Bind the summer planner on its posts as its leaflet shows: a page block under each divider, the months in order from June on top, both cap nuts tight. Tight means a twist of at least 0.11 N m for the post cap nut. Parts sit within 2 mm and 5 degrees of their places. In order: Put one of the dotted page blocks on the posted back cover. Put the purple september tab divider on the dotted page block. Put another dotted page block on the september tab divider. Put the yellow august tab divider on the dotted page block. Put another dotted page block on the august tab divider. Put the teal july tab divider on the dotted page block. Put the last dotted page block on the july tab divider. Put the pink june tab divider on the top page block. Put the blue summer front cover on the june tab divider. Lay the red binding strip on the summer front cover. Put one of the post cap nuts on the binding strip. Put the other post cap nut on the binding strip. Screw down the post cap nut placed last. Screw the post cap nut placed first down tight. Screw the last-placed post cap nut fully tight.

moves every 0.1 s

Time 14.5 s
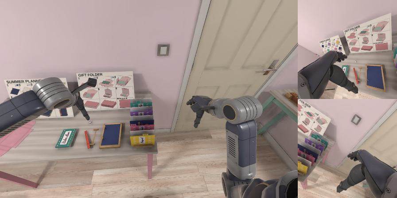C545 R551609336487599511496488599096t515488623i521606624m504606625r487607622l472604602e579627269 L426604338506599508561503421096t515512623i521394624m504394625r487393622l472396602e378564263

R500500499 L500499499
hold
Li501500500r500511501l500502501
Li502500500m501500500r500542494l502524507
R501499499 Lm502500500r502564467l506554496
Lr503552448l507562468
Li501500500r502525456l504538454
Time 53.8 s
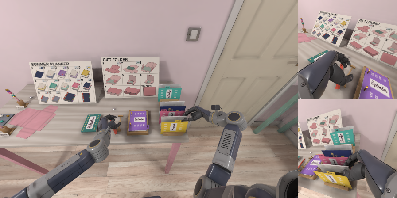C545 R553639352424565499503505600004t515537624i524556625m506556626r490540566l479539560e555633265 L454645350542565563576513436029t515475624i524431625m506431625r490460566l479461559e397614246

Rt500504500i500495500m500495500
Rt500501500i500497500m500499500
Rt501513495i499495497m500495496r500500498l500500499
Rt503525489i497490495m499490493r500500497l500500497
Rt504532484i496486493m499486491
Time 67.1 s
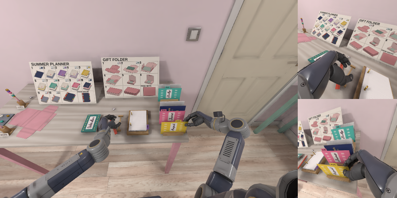C545 R553641345424565499503506600002t515538624i524554625m506555626r490540566l479539559e553634259 L454645350542565563576513436029t515475624i524431625m506431625r490460566l479461559e397614246

Rt500504500
Rt500501500m500499499
Rt501511495i499494497m500495496r500500498l500500499
Rt503523490i497489495m499490494r500500497l500500497
Rt504531484i496486493m499486492
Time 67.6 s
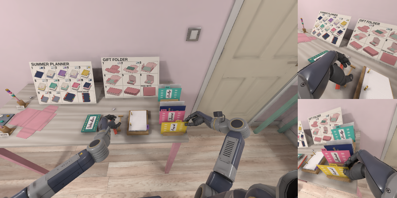C545 R553641345424565499503506600000t515540624i524551625m506552625r490540565l479539558e553634259 L454645350542565563576513436029t515475624i524431625m506431625r490460566l479461559e397614246

Rt504529485r500500497
R500498500i497485493r500500497l501501498
R500496500t505528486l501501498
R500496500r500500497l501501498
Rl500500498
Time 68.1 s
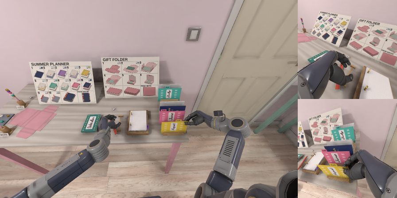C545 R553640345424565499504506600000t515541623i525551625m504551624r490540561l479540555e554634259 L454645350542565563576513436029t515475624i524431625m506431625r490460566l479461559e397614246

Ri495486493r500501497l500500498
hold
Rr500501498l500501498
R500492499
R500481500
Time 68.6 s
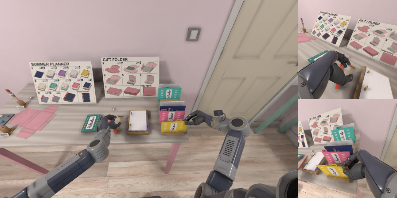C545 R553638345424565499504506600000t516541624i528550625m504551624r490541557l478541552e554634260 L454645350542565563576513436029t515475624i524431625m506431625r490460566l479461559e397614246

R500469502t503529485r500501499l500501499
R500457503
R500452504
R499451504i492486493r500501499
R494458503497504502500
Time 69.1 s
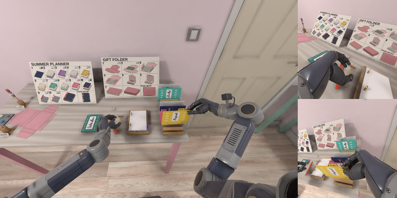C545 R553616347424565499504506600000t515541624i527550625m504551625r490542556l478542551e557630273 L454645350542565563576513436029t515475624i524431625m506431625r490460566l479461559e397614246

R486470501494509506500
R480484499492511508500
R479495498491512509500
R479502498490513509500
R479505497490513509500i492485492r499501500
